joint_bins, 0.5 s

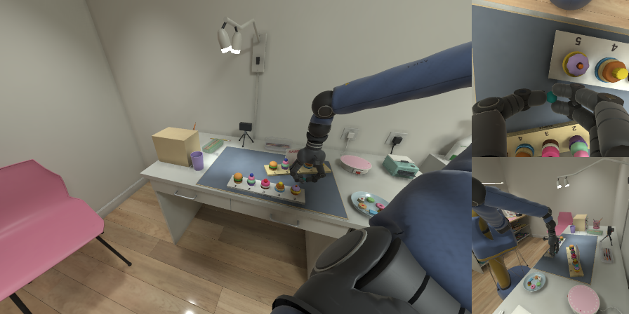R joints 20 125 -35 128 -61 19 76, 388 -662 55, 0 0 -100, 76 65 0, 7, tips 0 -17 159, 15 12 160, -15 12 160. Torso joints 444. Base. Head -37 31. Camera 123 -62 534, 68 -52 -52, -60 -80 0

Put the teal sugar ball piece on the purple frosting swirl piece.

127 136 134 130 129 137 60 8 128 128 128 128 128 128 128 128 128 128 128 128 128 128 128
